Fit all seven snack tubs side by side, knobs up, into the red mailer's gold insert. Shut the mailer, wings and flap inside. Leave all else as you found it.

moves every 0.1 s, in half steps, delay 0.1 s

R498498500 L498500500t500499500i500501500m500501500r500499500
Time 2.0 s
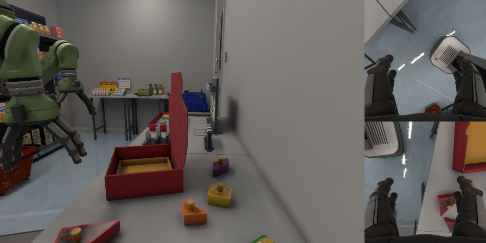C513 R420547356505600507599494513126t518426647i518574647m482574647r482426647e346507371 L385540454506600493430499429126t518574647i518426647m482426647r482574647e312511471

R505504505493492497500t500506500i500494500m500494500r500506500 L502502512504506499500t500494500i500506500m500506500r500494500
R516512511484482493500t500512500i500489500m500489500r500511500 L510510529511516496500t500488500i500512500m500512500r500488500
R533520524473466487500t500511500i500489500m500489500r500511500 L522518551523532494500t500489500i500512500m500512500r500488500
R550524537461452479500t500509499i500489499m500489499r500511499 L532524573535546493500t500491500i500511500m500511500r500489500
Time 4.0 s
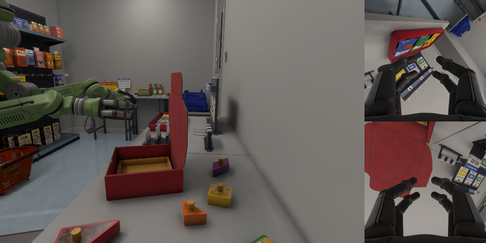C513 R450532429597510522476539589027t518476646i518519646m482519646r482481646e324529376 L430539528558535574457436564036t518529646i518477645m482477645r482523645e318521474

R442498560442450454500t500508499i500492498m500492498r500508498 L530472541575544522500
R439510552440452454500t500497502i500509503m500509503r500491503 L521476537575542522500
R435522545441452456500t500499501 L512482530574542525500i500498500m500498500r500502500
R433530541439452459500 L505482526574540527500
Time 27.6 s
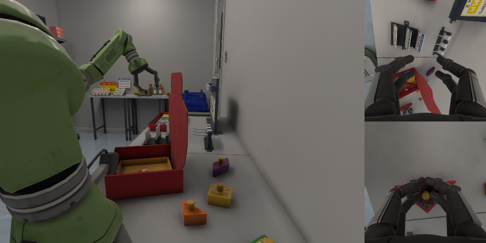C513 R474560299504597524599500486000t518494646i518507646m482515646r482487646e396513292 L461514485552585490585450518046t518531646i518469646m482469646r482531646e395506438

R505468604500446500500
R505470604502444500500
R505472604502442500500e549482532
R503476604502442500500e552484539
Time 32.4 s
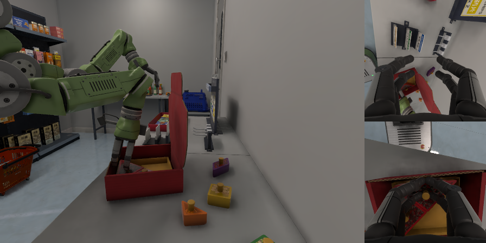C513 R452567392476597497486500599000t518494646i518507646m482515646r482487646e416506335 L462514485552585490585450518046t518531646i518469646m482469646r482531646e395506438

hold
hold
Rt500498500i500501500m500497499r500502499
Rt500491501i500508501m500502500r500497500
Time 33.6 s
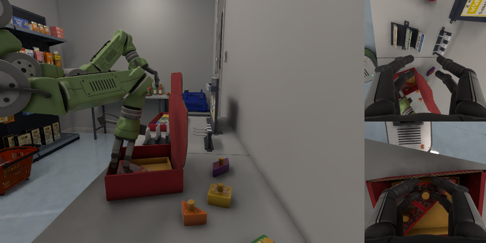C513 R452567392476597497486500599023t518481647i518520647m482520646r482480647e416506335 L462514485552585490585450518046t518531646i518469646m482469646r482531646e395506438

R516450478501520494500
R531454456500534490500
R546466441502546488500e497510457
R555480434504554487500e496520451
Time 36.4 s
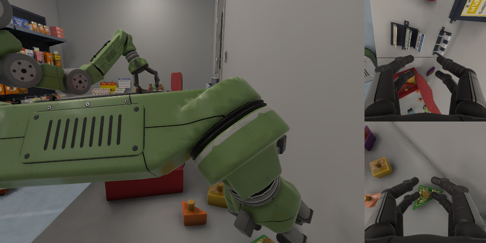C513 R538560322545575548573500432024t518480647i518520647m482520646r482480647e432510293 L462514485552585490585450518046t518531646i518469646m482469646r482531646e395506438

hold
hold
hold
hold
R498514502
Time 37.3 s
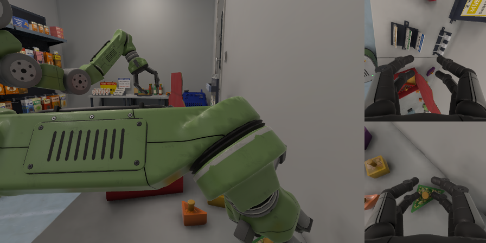C513 R538564323545575548573500432024t518480647i518520647m482520646r482480647e433511293 L462514485552585490585450518046t518531646i518469646m482469646r482531646e395506438

hold
hold
hold
hold
Rt500503500i500497500m500497500r500503500
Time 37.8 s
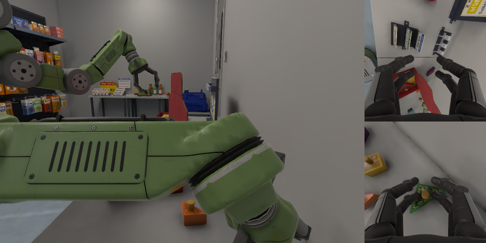C513 R538567322546575548573500432024t518480647i518520647m482520646r482480647e433512293 L461514485552585490585450518046t518531646i518469646m482469646r482531646e395506438

Rt500505500i500494500m500495500r500505500
Rt500505500
Rt500505500i500494500m500495500r500505500
Rt500505500i500494500m500495500r500505500
Rt500505500i500494500m500495500r500505500
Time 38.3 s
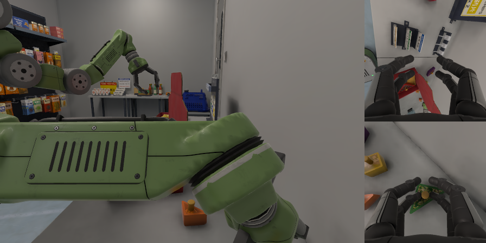C513 R538567322546575548573500432013t518485647i518514647m482516647r482484647e433512293 L462514485552585490585450518046t518531646i518469646m482469646r482531646e395506438

Rt500505500i500494500m500500499r500500499
Rt500505500i500494500m500500499r500500499
Rt500505500i500495500
Rt500501500i500498499m500498500r500502500
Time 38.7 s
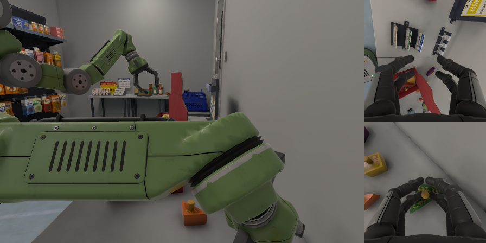C513 R538567322546575548573500432000t518492647i518508647m482515647r482485647e433512293 L461514485552585490585450518046t518531646i518469646m482469646r482531646e395506438

R496496499t500503498i500494497m500493498r500507498
R489482504t500502498i500495497m500494498r500506498
R476466510t500505497i500492496m500491497r500509497e481508505
R451454525t500502499i500496498m500495498r500505498
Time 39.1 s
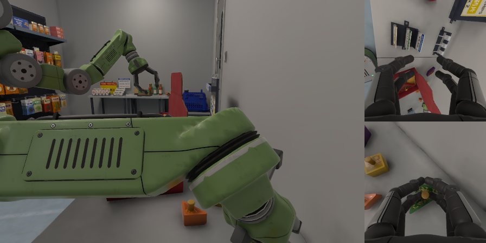C513 R537565323546575548573500432000t518493646i518506646m482514646r482486646e432512293 L462514485552585490585450518046t518531646i518469646m482469646r482531646e395506438

R427452537
R411454546502502500500
R405456547502504500500
R405460551502506500500
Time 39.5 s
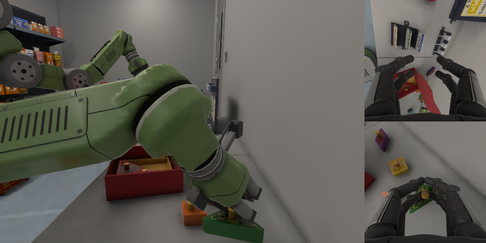C513 R522555331547575548572499430000t518493646i518505646m482514646r482486646e418516295 L461514485552585490585450518046t518531646i518469646m482469646r482531646e395506438

R406462554500508502500
R407466558500508502500
R409470562502510500500
R411476571502510500500
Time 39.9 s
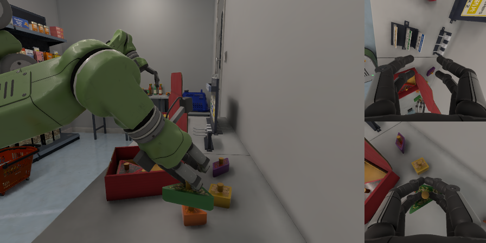C513 R503548343549575544567499426000t518493646i518505646m482514646r482486646e400517297 L461514485552585490585450518046t518531646i518469646m482469646r482531646e395506439

R416480578502510502500
R427486585500510502500
R438492593500512500500t500502499
R455496602502512500500
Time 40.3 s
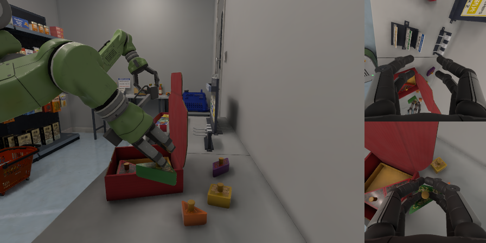C513 R487544360553575540561499421000t518493646i518505646m482514646r482486646e389517297 L461514485552585490585450518046t518531646i518469646m482469646r482531646e395506438

R468500606502512500500i500497498
R484504609500512500500e538500555
R494508610500512500500t500502499
R498512611502510500500
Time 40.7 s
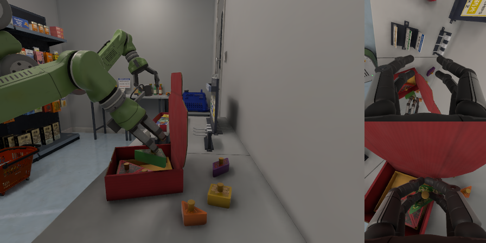C513 R481545383557575535553499415000t518493646i518506646m482514646r482486646e393516304 L461515485552585490585450518046t518531646i518469646m482469646r482531646e395506438

R500514609502510500500
R501520604502510500500
R501522595502508500500i500496498
R499528569
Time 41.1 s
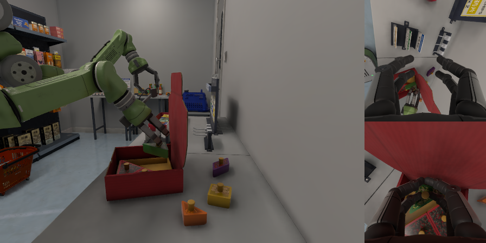C513 R482549406559575530546500411000t518493646i518506646m482514646r482486646e401513321 L462514485552585490585450518046t518531646i518469646m482469646r482531646e395506438

R499528540
R500518514i500496499
hold
hold
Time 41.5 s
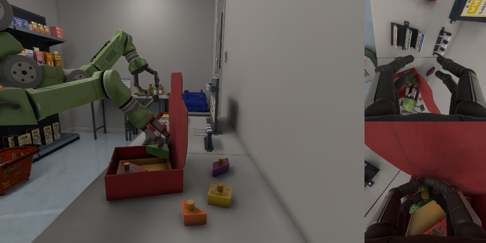C513 R482554414559575530545500411000t518492646i518506646m482514646r482486646e404512329 L462515485552585490585450518046t518531646i518469646m482469646r482531646e395506438

hold
hold
hold
R500498498
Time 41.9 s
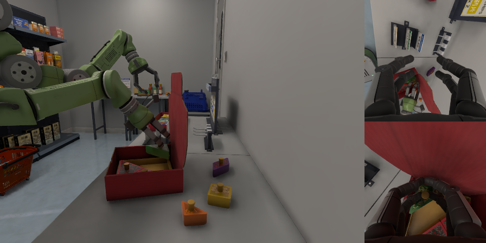C513 R482554414559575530546500411000t518492646i518505646m482514646r482486646e404512329 L461514485552585490585450518046t518531646i518469646m482469646r482531646e395506438

hold
hold
hold
R501514496500498500500e502490500
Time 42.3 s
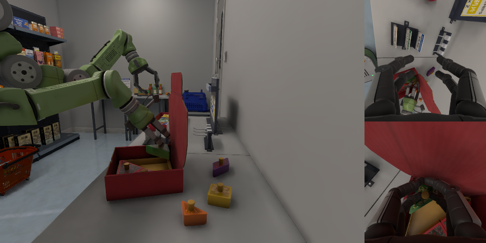C513 R482554414559575530546500411000t518492646i518505646m482514646r482486646e404512329 L462514485552585490585450518046t518531646i518469646m482469646r482531646e395506438

R501530496498496500500e502496500 Le500496500
R501540496
R499540496
R498532498
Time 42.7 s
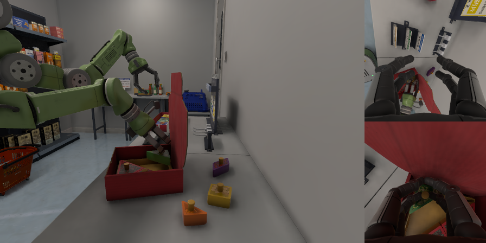C513 R483561414558575531547499412000t518492646i518505646m482514646r482486646e404512329 L462514485552585490585450518046t518531646i518469646m482469646r482531646e395506438

R498524498
R498512498
hold
hold
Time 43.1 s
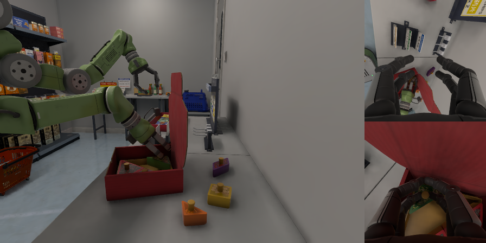C513 R483565414558575531547499412000t518492646i518505646m482514646r482486646e404514329 L462514485552585490585450518046t518531646i518469646m482469646r482531646e395506438

hold
Rt500501500i500498499m500496499r500504499
Rt500496500i500505499m500500499r500500499
Rt500490500i500512500m500505500r500495500
Rt500488500i500514500m500506500r500494500
Ri500511501m500506500r500494500
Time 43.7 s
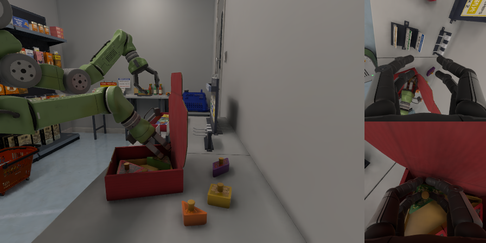C513 R483565414559575531547499412010t518486646i518512646m482516646r482484646e404514329 L462514485552585490585450518046t518531646i518469646m482469646r482531646e395506438

Rr500497501
Rm500501500r500499500
hold
R498488498
R498470498
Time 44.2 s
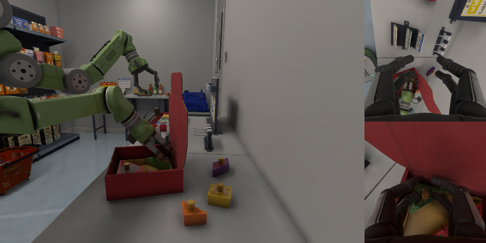C513 R483565413559575531547499412024t518480646i518520646m482520646r482480647e404514329 L462514485552585490585450518046t518531646i518469646m482469646r482531646e395506438

R497458481
R494456452
R492464424
R491472403
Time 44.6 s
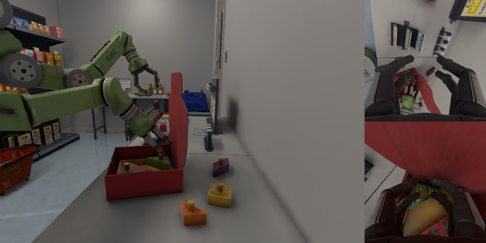C513 R482558409558575531547499412024t518480646i518520646m482520646r482480646e403513325 L462515485552585490585450518046t518531646i518469646m482469646r482531646e395506438

R493480393
R496486390
R502492389502496498500
R508498392505488493500
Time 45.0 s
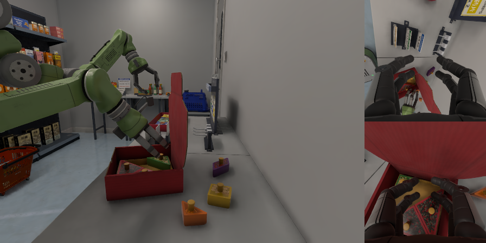C513 R481553389558575531547500412024t518480646i518520646m482520646r482480646e395515310 L461514485552585490585450518046t518531646i518469646m482469646r482531646e395506438

R518502400508480487500
R531508412510472485500
R545512420510468487500
R561516425508466491500
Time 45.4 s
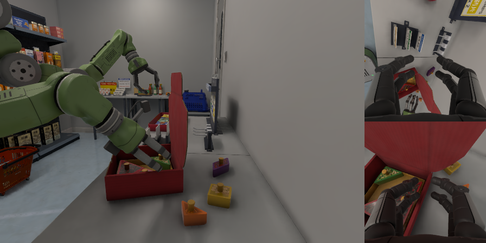C513 R485554369558569544559501420024t518480646i518520646m482520646r482480646e386518296 L461514485552585490585450518046t518531646i518469646m482469646r482531646e395506438

R572516431503468494500
R575518435498476498500
R566514444498484500500
R548510457
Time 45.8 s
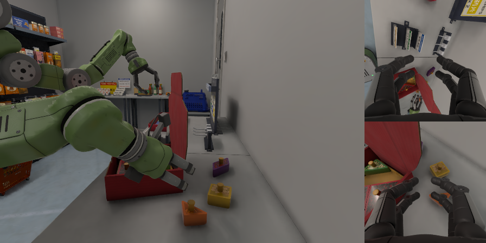C513 R499557354550565557575501434024t518480646i518520646m482520646r482480646e394520297 L462515485552585490585450518046t518531646i518469646m482469646r482531646e395506438

R527506474
R510502487
hold
hold
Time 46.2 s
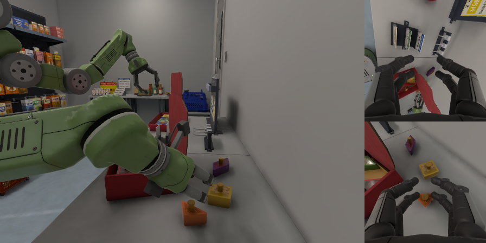C513 R506559348548565559577501437024t518480646i518520646m482520646r482480646e400520297 L462514485552585490585450518046t518531646i518469646m482469646r482531646e395506438

hold
hold
R498514500
R496530501
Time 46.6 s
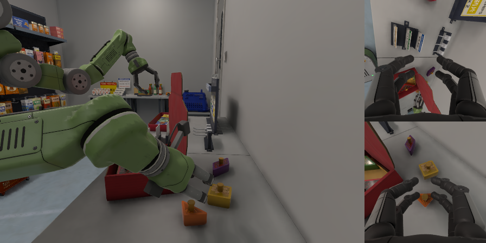C513 R506559349548565559577501437024t518480646i518520646m482520646r482480646e400520297 L462514485552585490585450518046t518531646i518469646m482469646r482531646e395506438

R496536501
R498530500
R498516498
hold
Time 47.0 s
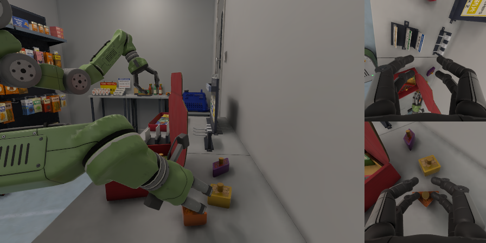C513 R506566349548565559577501437024t518480646i518520646m482520646r482480646e400522297 L461514485552585490585450518046t518531646i518469646m482469646r482531646e395506438

hold
Rt500502500i500498500m500498500r500502500
Rt500504500i500496500m500496500r500505500
hold
Rt500504500i500496500m500496500r500505500
Rt500504500i500496500m500496500r500505500
